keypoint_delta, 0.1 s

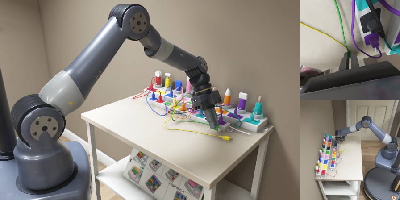R 236 438 844, 29 87 -39, 79 1 61, 9. Base. Camera 481, 0 37 93, 100 0 0

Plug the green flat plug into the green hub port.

R484470474506500506493499495 B500500500
